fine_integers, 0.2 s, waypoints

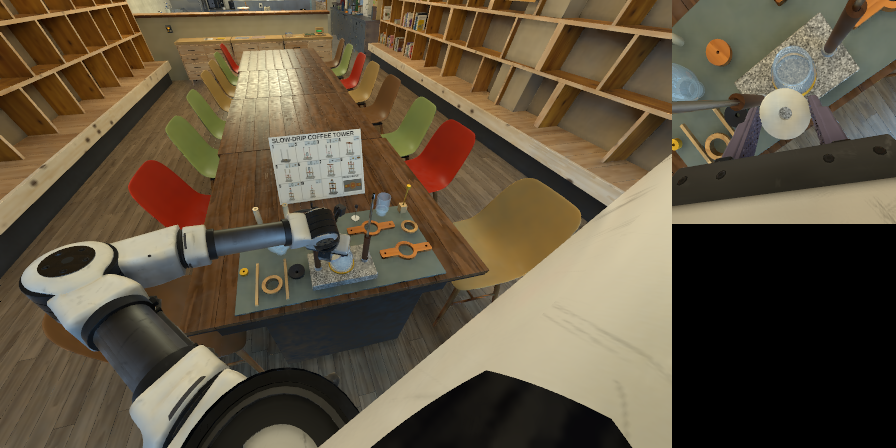R 606 -257 904, 30 -29 -91, -70 -72 0, 56. Base. Head -32 46. Camera 238 -43 1462, 59 -37 -72, -53 -85 0
60555,-25681,90358,27052,-10992,5955,5556,0,0,0,-5572,8056

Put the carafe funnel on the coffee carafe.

61829,-28356,89256,27010,-10992,5998,4567,1,0,0,-5570,8056
